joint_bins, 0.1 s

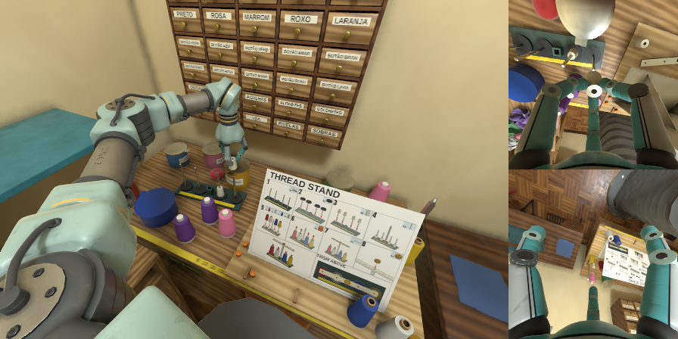R joints 155 56 -114 103 -110 149 77, 337 -337 1405, 0 0 -100, 0 100 0, 142, tips 0 -82 147, 71 41 147, -71 41 147. L joints 91 55 -94 70 -122 106 -55, 552 460 1069, -1 0 -100, 82 -58 0, 20, tips 0 19 146, 15 -8 146, -16 -8 146. Torso joints 492. Base. Camera 96 49 1537, 63 43 -65, 57 -82 0

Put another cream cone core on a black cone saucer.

128 128 128 128 128 128 128 255 128 128 128 128 128 128 128 128 128 125 128 129 128 129 125 129 9 128 128 128 128 128 128 128 128 128 128 128 128 128
